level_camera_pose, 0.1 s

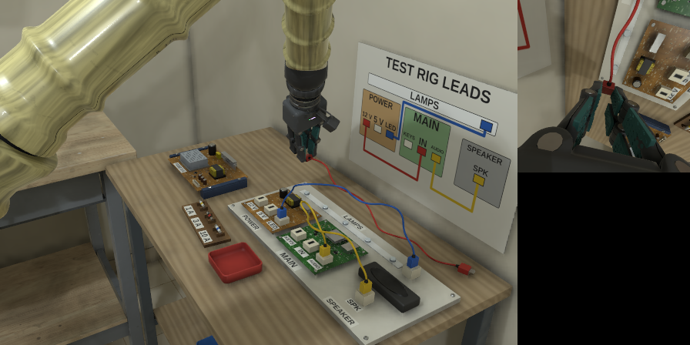R 97 507 1062, 3 92 39, -86 23 -45, 17. Base. Camera 645, 0 47 88, 100 1 0
R524627515503592539414523455017 B500500500

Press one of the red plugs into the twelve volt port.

R515626507507597521414516452000
